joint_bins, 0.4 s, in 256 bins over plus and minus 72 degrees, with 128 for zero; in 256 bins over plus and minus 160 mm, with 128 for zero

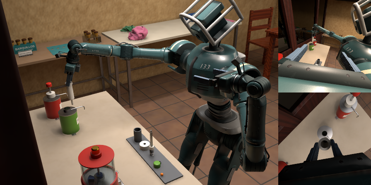R joints 91 46 -68 52 -113 93 31, 620 -471 1108, 26 -14 -96, -49 -87 0, 38. L joints 30 38 42 137 -50 88 -3, 242 216 1300, 24 -97 -7, -97 -23 -8, 110. Torso joints 435. Base. Camera 935 1022 1751, -40 -80 -44, -88 47 -5

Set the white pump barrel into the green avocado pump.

128 116 126 101 125 117 115 66 128 128 128 128 128 128 128 255 128 128 128 128
